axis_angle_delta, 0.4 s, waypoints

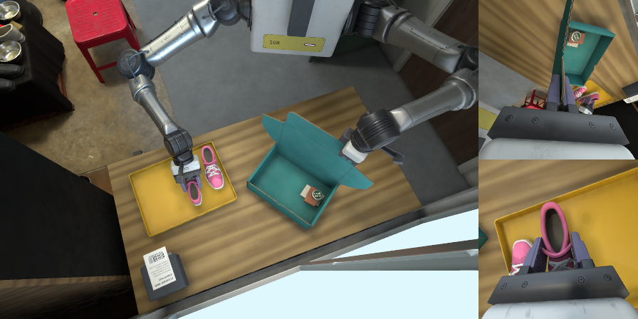R 580 -314 71, 59 23 -77, 36 -93 0, 43. L 508 161 310, -5 -8 -100, 86 -51 0, 2. Base. Camera 849 -101 1111, -34 -5 -94, -10 99 -2

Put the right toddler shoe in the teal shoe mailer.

right position: -0.2 4.5 6.8; rotation: 0.02 -0.03 1.00 10.0; gripper: 3.7
left position: 0.0 0.0 0.1; rotation: 0.59 -0.74 0.33 0.1; gripper: 0.0
base: 0.0 0.0 0.0
